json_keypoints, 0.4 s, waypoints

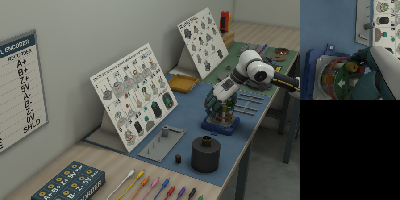R 468 -287 80, -10 -39 -91, 95 23 -21, 93, tips 15 -6 125, 21 102 125, 4 103 126, -12 98 122, -28 98 105. Base. Camera 1015 934 797, -18 -87 -46, -98 20 0
{"arm": {"points": [480.8, -239.9, 190.1, 414.4, -299.9, 92.1, 522.2, -274.0, 68.7], "thumb": [15.1, -5.6, 124.5], "index": [21.0, 102.2, 125.0], "middle": [3.8, 103.2, 125.6], "ring": [-12.3, 98.1, 121.9], "little": [-28.2, 98.4, 105.3]}, "base": [0.0, 0.0, 0.000]}

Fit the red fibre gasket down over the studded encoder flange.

{"arm": {"points": [474.4, -264.1, 202.4, 420.7, -302.0, 90.5, 515.2, -276.6, 79.9], "thumb": [15.7, 8.5, 126.3], "index": [20.4, 92.8, 127.0], "middle": [3.9, 99.7, 125.8], "ring": [-12.3, 97.9, 121.9]}}
